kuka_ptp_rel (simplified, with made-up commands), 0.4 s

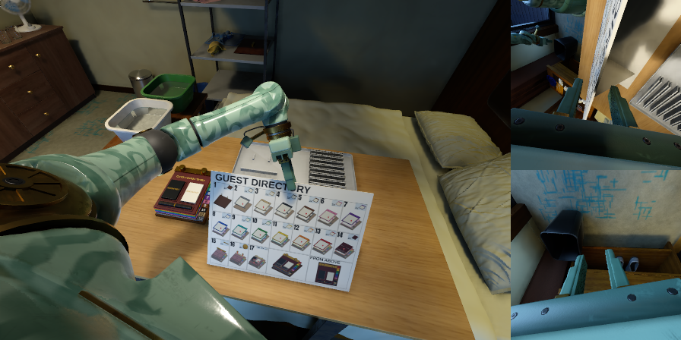R joints -22 23 -26 47 137 33 -72, 22 -443 596, 10 -41 -91, 79 59 -18, 30. L joints 50 40 -43 77 133 -119 10, 463 231 1043, -24 -54 -80, 77 40 -50, 40. Torso joints 463. Base. Head 39 46. Camera 93 51 1502, 54 44 -72, 63 -78 0

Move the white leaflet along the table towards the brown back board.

R: PTP_REL {A1 -0.10, A2 -0.01, A3 0.03, A4 0.11, A5 -0.17, A6 0.07, A7 0.11}
L: PTP_REL {A1 6.86, A2 3.97, A3 -2.31, A4 -0.44, A5 9.18, A6 -5.72, A7 4.15}
